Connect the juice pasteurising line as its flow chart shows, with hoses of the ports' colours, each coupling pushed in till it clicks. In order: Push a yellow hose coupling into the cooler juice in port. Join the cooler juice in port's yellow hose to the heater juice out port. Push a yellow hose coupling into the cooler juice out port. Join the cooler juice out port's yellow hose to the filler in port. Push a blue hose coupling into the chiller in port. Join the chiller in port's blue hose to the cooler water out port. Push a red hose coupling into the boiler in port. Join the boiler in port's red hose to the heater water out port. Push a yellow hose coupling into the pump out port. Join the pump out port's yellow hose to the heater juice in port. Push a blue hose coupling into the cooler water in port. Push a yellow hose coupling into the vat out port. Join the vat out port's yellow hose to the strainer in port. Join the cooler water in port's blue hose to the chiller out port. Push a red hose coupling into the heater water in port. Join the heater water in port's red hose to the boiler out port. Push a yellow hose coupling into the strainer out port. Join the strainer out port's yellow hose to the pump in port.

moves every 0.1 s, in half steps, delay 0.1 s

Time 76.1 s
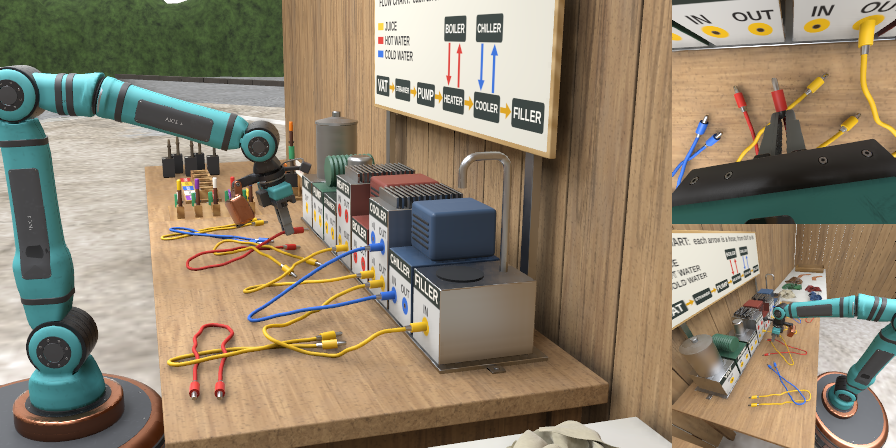C514 R470617691525596512542501409008

R552498357500522494500
R563518364499522496500
R572532375499522496500
R576538399499518496500
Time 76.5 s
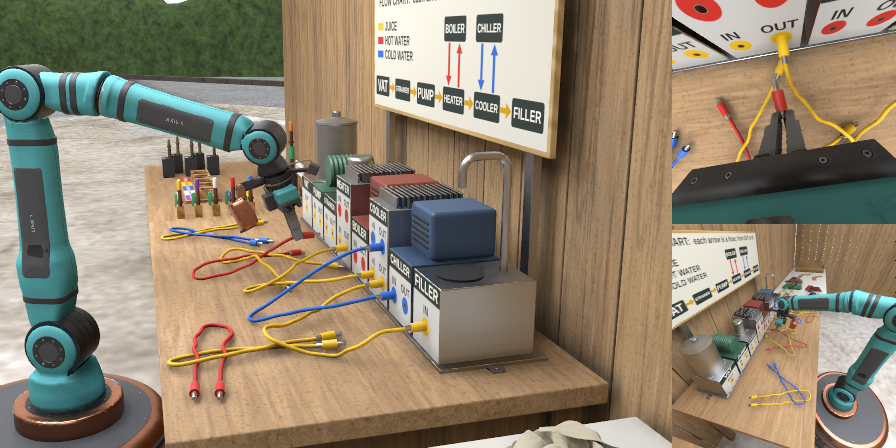C514 R479616665530595510529501404008

R572540427499514496500
R557532458
R540520482
R522510496
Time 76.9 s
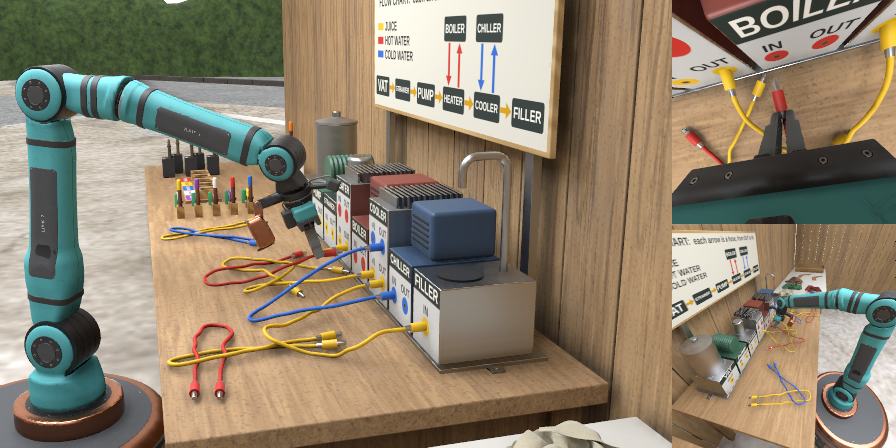C514 R491622653532595508522500403008

hold
hold
hold
hold
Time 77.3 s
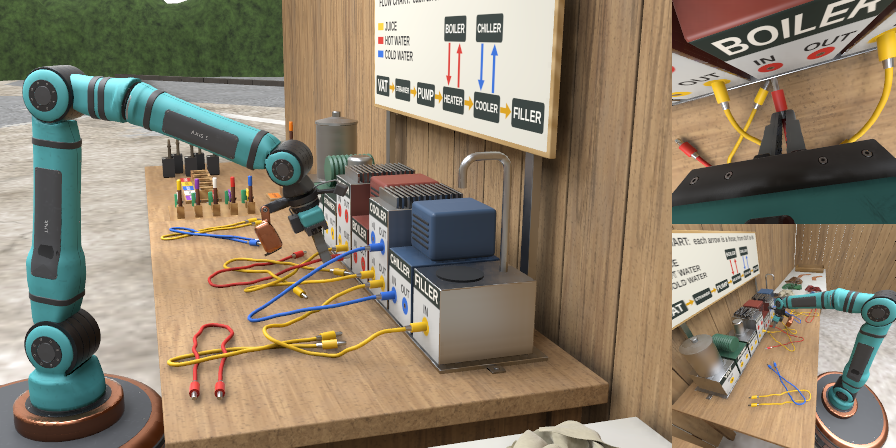C514 R493623653532594507522500402008

R498496501
R501496502
R507496504
R515496506
R519498507
R519498507
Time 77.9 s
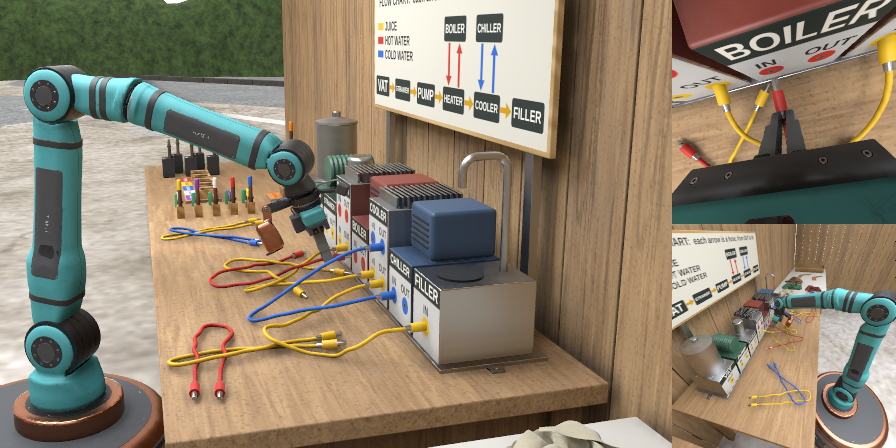C514 R494623654532594507522500402008

R515498506
R511496505
hold
hold
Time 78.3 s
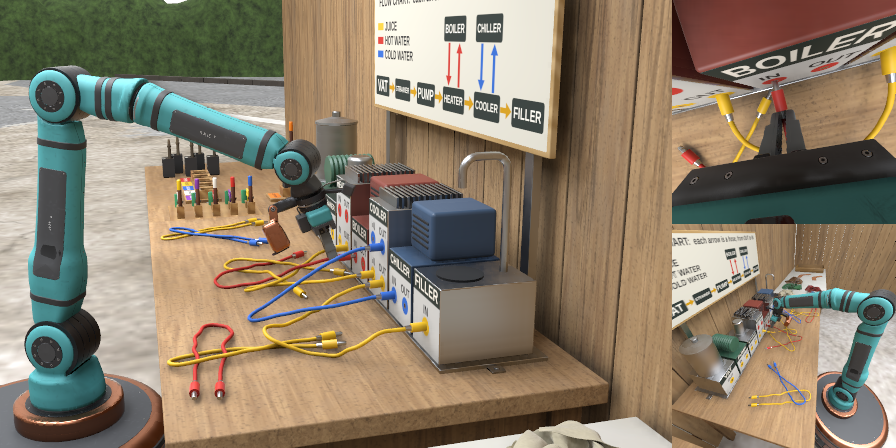C514 R497623654532595507522500402008

hold
R509496505
R517496505
R523496506501500496500
